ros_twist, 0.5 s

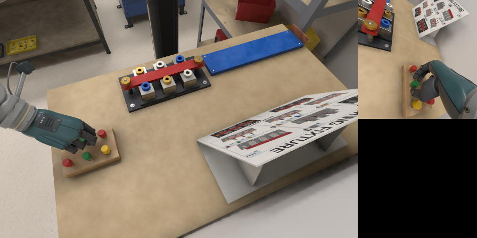R 488 -435 909, 1 0 -100, 50 86 0, 24, tips 15 28 124, 24 67 125, 6 66 125, -10 40 66, -22 39 60. Base. Camera 757 -259 1386, -43 17 -89, 37 93 0

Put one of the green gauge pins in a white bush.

twist: {linear: {x: 0.000, y: 0.000, z: 0.000}, angular: {x: 0.00, y: 0.00, z: 0.00}}
gripper: {position: 0.011}
thumb: {thumb_x: 0.000, thumb_y: -0.001, thumb_z: 0.000}
index: {index_x: 0.000, index_y: -0.014, index_z: 0.000}
middle: {middle_x: 0.000, middle_y: -0.013, middle_z: 0.000}
ring: {ring_x: 0.000, ring_y: 0.000, ring_z: 0.000}
little: {little_x: 0.000, little_y: 0.000, little_z: 0.000}
cmd_vel: {linear: {x: 0.000, y: 0.000}, angular: {z: 0.000}}
